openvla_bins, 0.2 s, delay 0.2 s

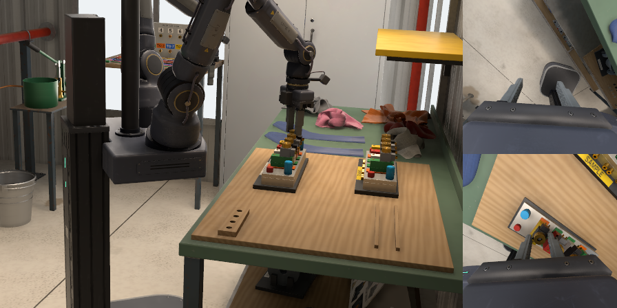R 180 -70 1891, -5 96 27, 46 26 -85, 33. L -97 -270 2405, -5 96 27, 54 25 -80, 70. Base. Camera 562, 4 -96 -27

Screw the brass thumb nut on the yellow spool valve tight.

128 128 128 128 128 128 36 128 128 128 128 128 128 162 128 128 128
